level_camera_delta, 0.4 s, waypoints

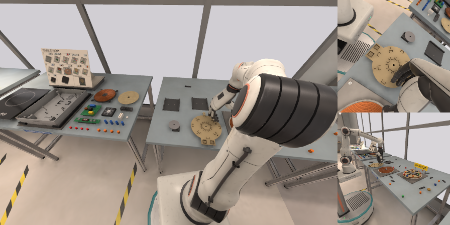R 353 541 464, 49 87 -6, -86 50 11, 71, tips 21 20 177, 30 112 178, 5 113 178, -18 114 172, -39 116 155. Base. Head -8 47. Camera 631, 0 73 68, 100 0 0

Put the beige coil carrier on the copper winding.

R437496499523511532501t500500500i500500500r500499500l500500500 B500500500 E501500
